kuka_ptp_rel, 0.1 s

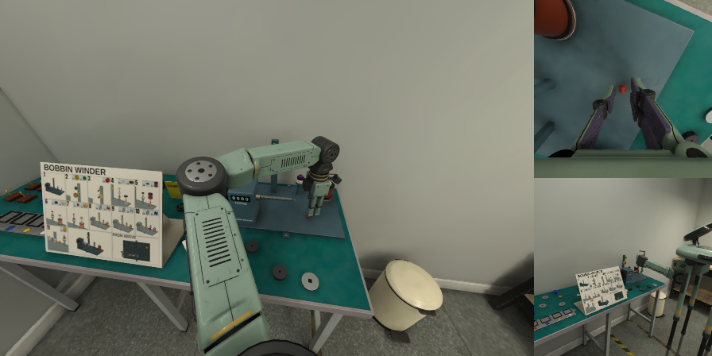R joints -38 105 92 95 75 87 17, 750 -91 63, -1 0 -100, -95 -31 1, 24. Torso joints 609. Base. Camera 243 12 555, 80 11 -58, 14 -99 0

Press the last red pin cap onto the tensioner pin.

PTP_REL {A1 -0.03, A2 -0.43, A3 0.45, A4 0.39, A5 0.68, A6 -0.58, A7 0.51}
